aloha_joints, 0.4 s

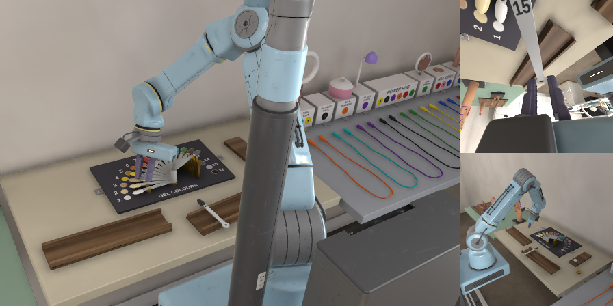R joints 22 41 42 111 -23 54 55, 482 117 928, -24 28 -93, -75 -66 0, 17. Torso joints 524. Base. Camera -444 513 1679, 68 -48 -56, -53 -84 8
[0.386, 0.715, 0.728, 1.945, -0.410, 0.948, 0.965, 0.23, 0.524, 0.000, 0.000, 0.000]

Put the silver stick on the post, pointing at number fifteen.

[0.522, 0.734, 0.631, 1.837, -0.311, 0.939, 1.042, 0.00, 0.524, 0.000, 0.000, 0.000]
